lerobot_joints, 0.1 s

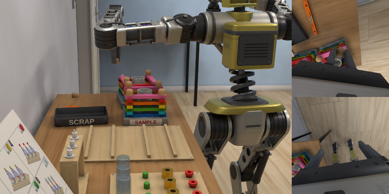R joints 103 20 -86 98 -76 97 -101, 402 -31 243, 0 0 -100, 0 -100 0, 110. L joints 120 100 -107 117 90 -104 74, 296 453 180, 0 1 -100, 83 -56 -1, 25. Torso joints 378. Base. Camera -1422 656 509, 94 -19 -28, -19 -98 1
{"right_j1.pos": 103.3, "right_j2.pos": 20.2, "right_j3.pos": -85.6, "right_j4.pos": 97.7, "right_j5.pos": -76.3, "right_j6.pos": 97.1, "right_j7.pos": -101.1, "right_grip.pos": 100, "left_j1.pos": 120.3, "left_j2.pos": 100.3, "left_j3.pos": -107.4, "left_j4.pos": 117.4, "left_j5.pos": 90.5, "left_j6.pos": -103.6, "left_j7.pos": 73.7, "left_grip.pos": 23, "t1.pos": 377.8, "forward.pos": 0.0, "left.pos": 0.0, "turn_left.pos": 0.0}

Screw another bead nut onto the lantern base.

{"right_j1.pos": 103.4, "right_j2.pos": 20.2, "right_j3.pos": -85.6, "right_j4.pos": 97.7, "right_j5.pos": -76.3, "right_j6.pos": 97.1, "right_j7.pos": -101.1, "right_grip.pos": 100, "left_j1.pos": 119.1, "left_j2.pos": 99.3, "left_j3.pos": -107.6, "left_j4.pos": 121.0, "left_j5.pos": 91.9, "left_j6.pos": -101.9, "left_j7.pos": 78.7, "left_grip.pos": 0, "t1.pos": 377.8, "forward.pos": -0.1, "left.pos": 0.0, "turn_left.pos": 0.0}
